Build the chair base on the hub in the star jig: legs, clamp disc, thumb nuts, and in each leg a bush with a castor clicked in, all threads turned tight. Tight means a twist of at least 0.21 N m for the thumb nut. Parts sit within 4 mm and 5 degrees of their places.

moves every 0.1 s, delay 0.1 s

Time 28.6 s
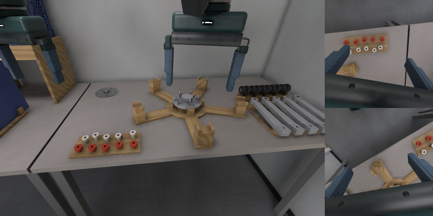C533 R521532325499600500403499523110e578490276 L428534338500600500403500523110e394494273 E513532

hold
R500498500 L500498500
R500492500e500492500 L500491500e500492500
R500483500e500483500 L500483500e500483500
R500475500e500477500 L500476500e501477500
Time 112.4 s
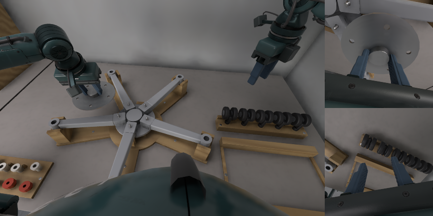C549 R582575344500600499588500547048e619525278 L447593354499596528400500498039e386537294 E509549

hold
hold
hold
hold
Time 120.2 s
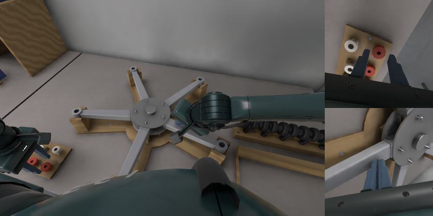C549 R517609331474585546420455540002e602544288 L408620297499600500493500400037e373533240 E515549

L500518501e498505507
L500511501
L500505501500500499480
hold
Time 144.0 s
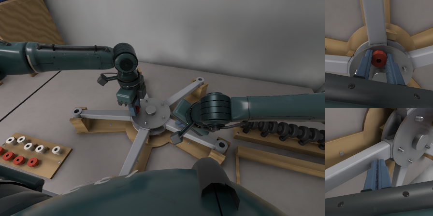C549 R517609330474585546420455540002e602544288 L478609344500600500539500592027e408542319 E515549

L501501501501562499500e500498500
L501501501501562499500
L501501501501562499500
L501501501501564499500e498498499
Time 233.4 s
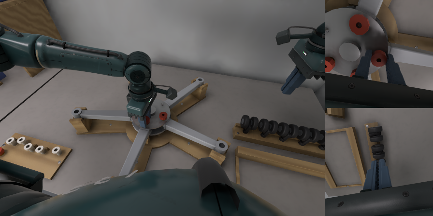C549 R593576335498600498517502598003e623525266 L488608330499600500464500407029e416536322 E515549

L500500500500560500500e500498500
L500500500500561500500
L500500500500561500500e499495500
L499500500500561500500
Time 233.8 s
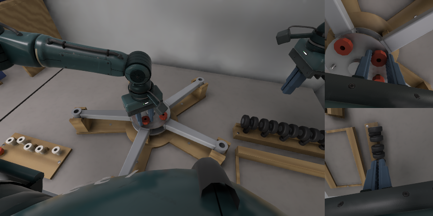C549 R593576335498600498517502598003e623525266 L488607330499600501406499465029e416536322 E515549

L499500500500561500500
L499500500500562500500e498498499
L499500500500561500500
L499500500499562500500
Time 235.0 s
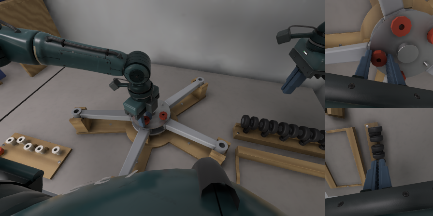C549 R593576335498600498517502598003e623525266 L488608330500600501563500577029e416534322 E515549

L500500501500562500500
L500500501500561500500
L500500501500561500500e501498500
L500500501500561500500
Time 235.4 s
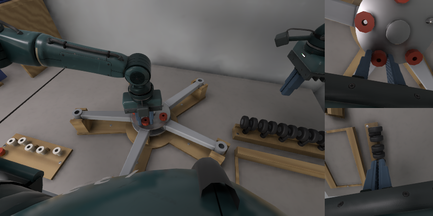C549 R593577335498600498517502598003e623526266 L488609330499600500600501501029e416534322 E515549

L500500501500562500500
L500500501500561500500e503497501
L500500500500562500500
L500500500500553500500
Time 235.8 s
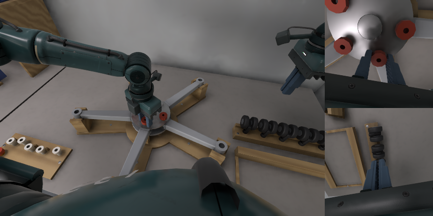C549 R593577335498600498517502598003e623526266 L488609330499600500565501424029e417533323 E515549

L500500500500512500500
L500500500500468500510e502499500
L500500500500443500508
L500500500500438501500
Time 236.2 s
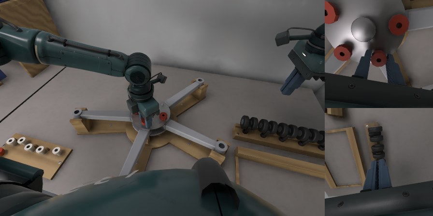C549 R593576335498600498517502598003e623525266 L488608330499600500565501424034e417532323 E515549

L500500501500437501500
L500501500500437500500e500500500
L500500500500437500500
L500500500500437500500
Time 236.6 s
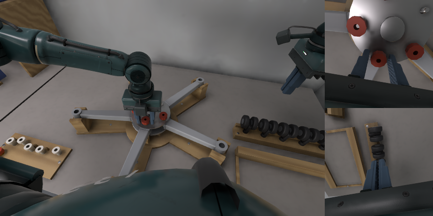C549 R593576335498600498517502598003e623525266 L488608330499600500600501503037e417533323 E515549

L500500500500437500500e501501500
L500500500500436500500
L500499500500437501500
L500500500500438501500
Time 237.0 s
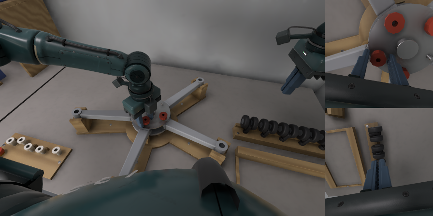C549 R593576335498600498517502598003e623525266 L488608330500600500560500580037e416533322 E515549

L500500500500437500500e501501500
L500501500500437500500
L500500500500437500500
L500500500500437500500e501502500
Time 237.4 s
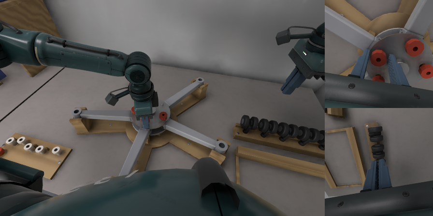C549 R593576335498600498517502598003e623525266 L488608331499600500475499597037e416534322 E515549

L500500500500437500500
L500500500500437500500e500499500
L500500500500437500500
L500500500500437500500
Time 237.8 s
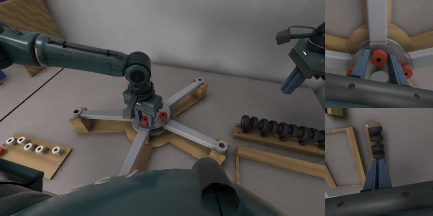C549 R593576335498600498517502598003e623526266 L488608331499600501408499540037e416535322 E515549

L500500500500438500500
L499500500500437500500e501500500
L499500500500437501500
L500500500500437500500
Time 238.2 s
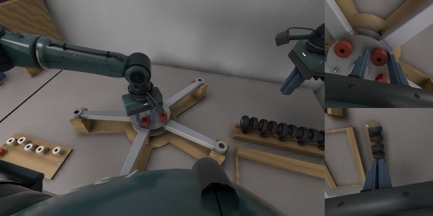C549 R593577335498600498517502598003e623526266 L488609331499600501411500454037e416537322 E515549

L500501500500437500500e499504500
L500500500500446500484
L500500500500487500500
Re500500499 L500500500500532500500e501497500
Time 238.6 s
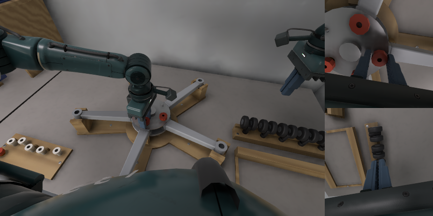C549 R593577335498600498517502598003e623526266 L488609330499600500470500405029e416538322 E515549

L500500501500558500500
L500500501500563500500
L500500501500563499500e501496500
L500500501500563499490
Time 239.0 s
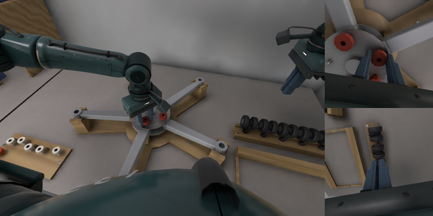C549 R593576335498600498517502598003e623525266 L488608331499600500412499453028e416536322 E515549

L500500500500563500500
L500500500500563500500
L500500500500563500500e500497500
L500500500500563500500
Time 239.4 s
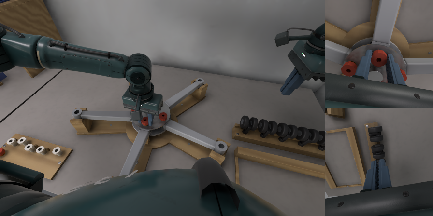C549 R593577335498600498517502598003e623525266 L488609330499600500408499539028e416536322 E515549

L499500500500564500500
L499500501500562499500e498497499
L499500501500563500500
L499500501500563500500
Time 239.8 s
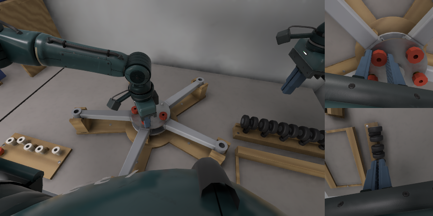C549 R593576335498600498517502598003e623525266 L488608330499600501474499597028e416534323 E515549

L499500501500563500500e500496500
L499500501500562500500
L499500501500562500500
L499500501500562500500
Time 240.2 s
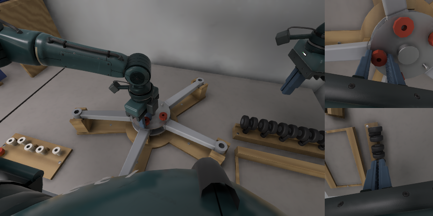C549 R593577335498600498517502598003e623525267 L488609330500600501559500581028e416534323 E515549

L499500502500563500500e501497500
L499500502500563500500
L499500502500563500500
L499500502500563500500
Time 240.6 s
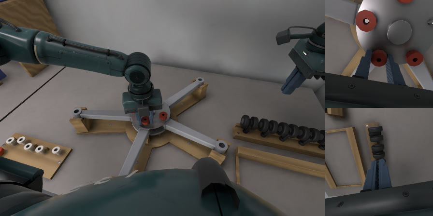C549 R593576335498600498517502598003e623525267 L488608330500600500600500504028e417533323 E515549

L500500502500562500500e503496501
L500500502500563500500
L500500502500563500500
L500500502500558500500
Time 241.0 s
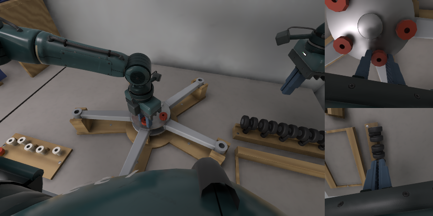C549 R593577335498600498517502598003e623525267 L488609330499600500566501424028e417533323 E515549

L500500502500538500500
L500500501500515500500
hold
hold
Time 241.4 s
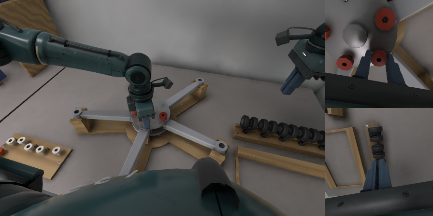C549 R593577335498600498517502598003e623525266 L488609330499600500526500403028e417533323 E515549

L501500501501476500510e500497500
L501500501501453500508
L500500501500442500500
L500499500500441500500e500499500
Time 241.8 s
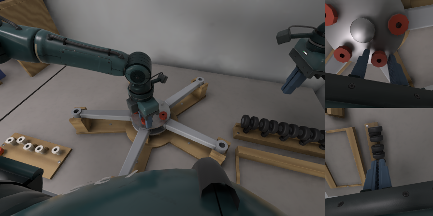C549 R593576335498600498517502598003e623525266 L488608330499600501562501422036e417532323 E515549

L500500500500441500500
L500500500500442500500
L500501500500442500500
L500500500500442500500e500500500
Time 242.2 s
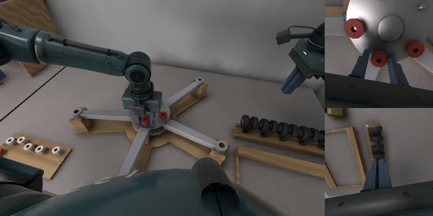C549 R593576335498600498517502598003e623525266 L488608331499600500600501494036e417533323 E515549

L500500500500442500500
L500500500500442500500
L500501500500441501500e499501500
L500500500500442501500
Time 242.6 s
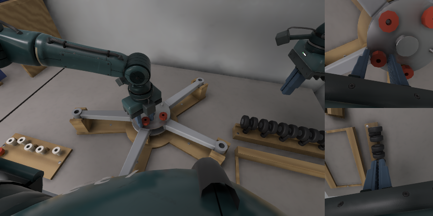C549 R593577335498600498517502598003e623525266 L488609331500600500572500570036e416534322 E515549

L500499500500442500500
L500499500500442500500e500500500
L500500500500441500500
L500501500500441500500
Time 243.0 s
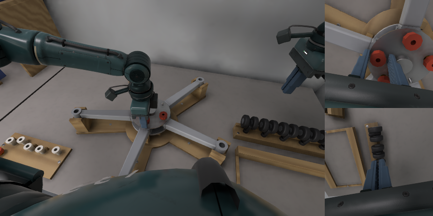C549 R593576335498600498517502598003e623525266 L488608331499600500497500600036e416534322 E515549

L500501500500441500500
L500500500500442500500e500499500
L500499500500442500500
L500499500500442500500
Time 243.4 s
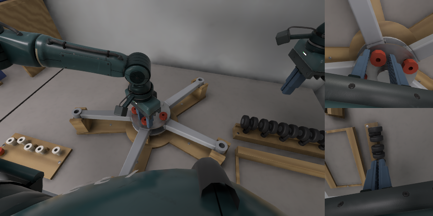C549 R593576335498600498517502598003e623525266 L488608331500600501424499565036e416535322 E515549

L500501500500441500500
L500500500500442500500e501502500
L500500500500442500500
L500500500500442500500
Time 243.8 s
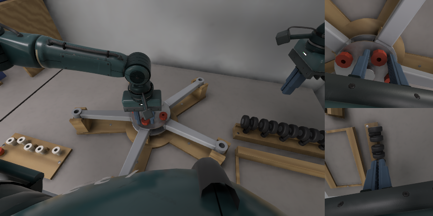C549 R593576335498600498517502598003e623525266 L488608331499600501401499487036e416536322 E515549

L500500500500442500500e500499500
L500500500500442500500
L500500500500441500500
L500501500500449500484
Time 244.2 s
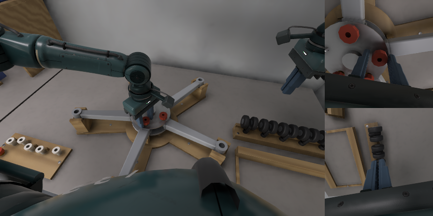C549 R593576335498600498517502598003e623525266 L488608331499600501443500418036e416536322 E515549

L500500500500490500500
L500500500500534500500e501496500
L500500501500558500500
L500500501500563500500
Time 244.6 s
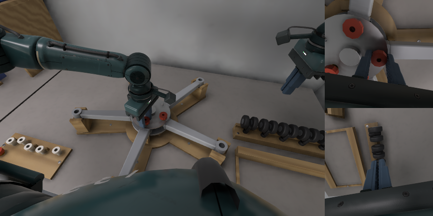C549 R593576335498600498517502598003e623525266 L488609330499600500441500419029e416537322 E515549

L500500501500564500500e500498500
L500500501500563500500
L500500500500562500500e500497500
L500500500500563500500
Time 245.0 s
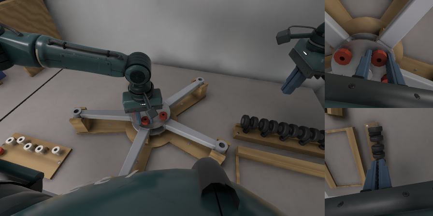C549 R593576335498600498517502598003e623525266 L488608331499600501400499496029e416536322 E515549

L500500500500563500500e500497500
L500500500500563500500
L500500501500563500500e500497500
L499500501500563500500
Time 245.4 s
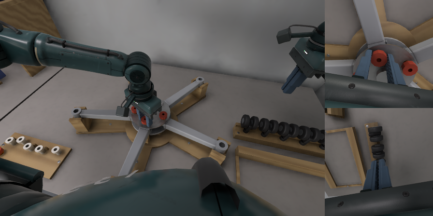C549 R593575335498600498517502598003e623525266 L488608330499600501434499575029e416534322 E515549

L499500501500564500500e500496500
L499500501500563500500
L499500501500562500500
L499500501500562500500e501497500
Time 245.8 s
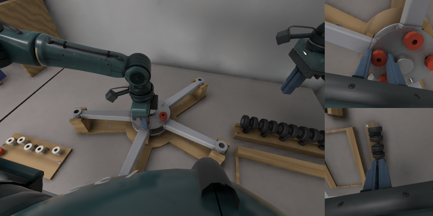C549 R593576335498600498517502598003e623525267 L488609330500600501519499598029e416534323 E515549

L499500501500562500500
L499500501500564500500
L499500501500563500500
L499500502500563501500e503496501
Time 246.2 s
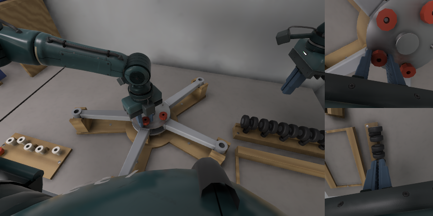C549 R593576335498600498517502598003e623525266 L488609330500600501588500547029e416533322 E515549

L499500502500563501500
L500500502500563500500
L500500502500562500500e500498500
L500500502500562500500
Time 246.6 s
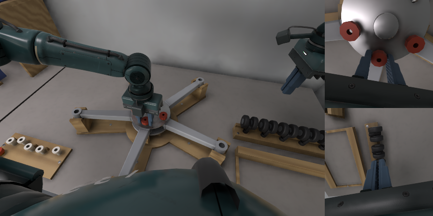C549 R593576335498600498517502598003e623525267 L488609330499600500592501460029e417533323 E515549

L500500502500563500500
L500500502500556500500e500497500
L500500501500513500500
L500500501500467500510
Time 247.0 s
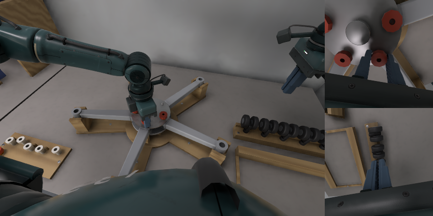C549 R593575335498600498517502598003e623525267 L488608330499600500536501407029e417531323 E515549

L500500501500442500508
L500500500500436500500e499500500
L500500500500436500500
L500500500500437501500
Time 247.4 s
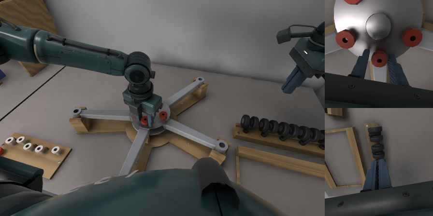C549 R593576335498600498517502598003e623525266 L488608331499600500592501460037e417533322 E515549

L500500500500438501500e502501501
Re500500500 L501500500500436500500
L500500500500436500500e501499500
L500501500500438500500
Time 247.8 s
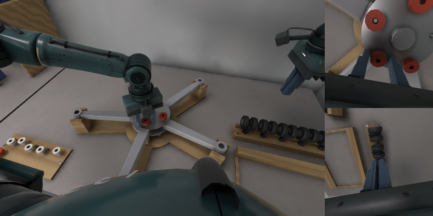C549 R593577335498600498517502598003e623525267 L488609331499600500588500547037e417533323 E515549

L501499500501437500500
L500500499500437500500
L500499500500437500500e501502500
L499500500500437500500
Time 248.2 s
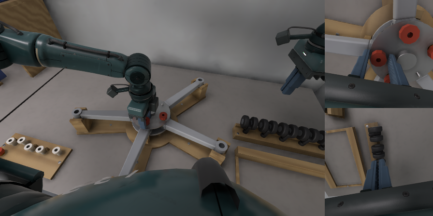C549 R593576335498600498517502598003e623525266 L488609331500600501519499598037e416535322 E515549

L500501500500436500500e500500500
L500500500500437500500
L500500500500437500500
L500500500500438500500e500502500
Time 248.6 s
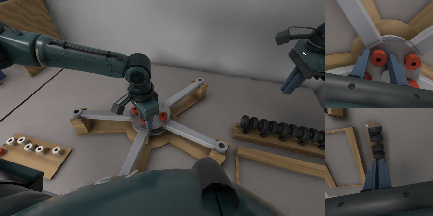C549 R593576335498600498517502598003e623525266 L488609331499600501435499576037e416535322 E515549

L500500500500437500500
L500500500500437500500
Re500500499 L500500500500437500500e500501500
L500500500500438500500
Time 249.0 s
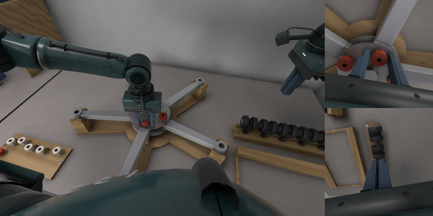C549 R593577335498600498517502598003e623525266 L488609331499600501400499496037e416537322 E515549

L500500500500437500500
L500500500500436500500e500503500
Re500502501 L500500500500437500500
L500500500500441500500
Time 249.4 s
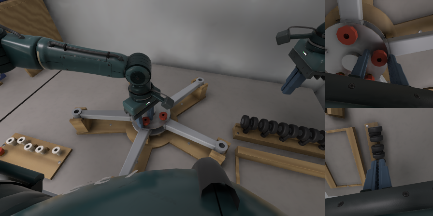C549 R593576335498600498517502598003e623525266 L488609331499600501441500420037e416537322 E515549

L500500500500462500500
hold
L500500500500498500500
hold
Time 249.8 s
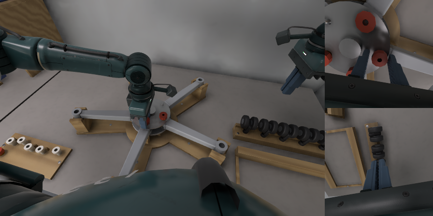C549 R593576335498600498517502598003e623525266 L488609331499600500481500402037e416538322 E515549

L500500500500504500484
L500500500500525500500e501496501
L500500500500548500500
L500500501500560500500
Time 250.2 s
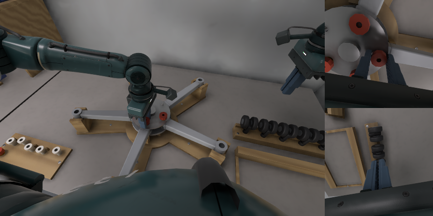C549 R593577335498600498517502598003e623525267 L488609330499600500459500409029e416538322 E515549

Re500500499 L500500501500562500500e500496500
L500500501500563499500
L500500501500563499500
L500500501500563499500e501495500
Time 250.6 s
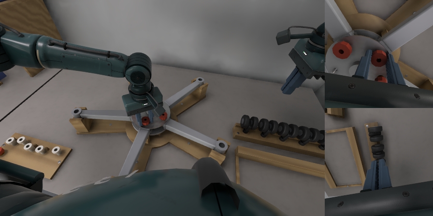C549 R593576335498600498517502598003e623525266 L488608330499600500404499473029e416536322 E515549

L500500501500563500500
L500500501500564499500
L500500501500563499500
L500500501500563500500e500497500
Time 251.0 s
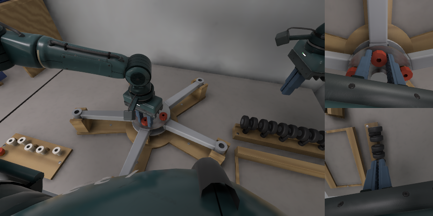C549 R593577335498600498517502598003e623525266 L488609330499600501420499559029e416536323 E515549

L500500501500562500500
L500500501500563500500
L500500501499563500500e499497500
L500500501499563500500
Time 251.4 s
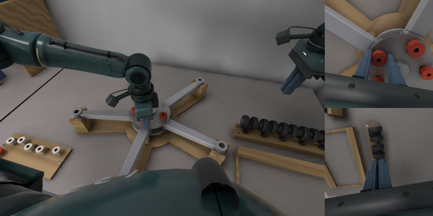C549 R593576335498600498517502598003e623525266 L488609330499600501496499600029e416535323 E515549

L500500501500562500500
L500500501500562500500e500497500
L500500501499563500500
L500500501499564500500
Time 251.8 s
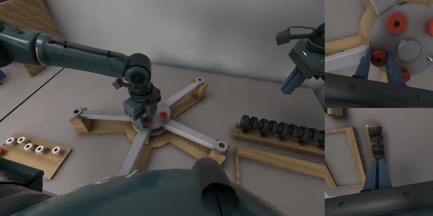C549 R593576335498600498517502598003e623525266 L488609330499600501575500567029e417534323 E515549

L500500501500564500500e500497500
L500500501500562500500
L500500501500563500500
L500500501500562500500e500498500
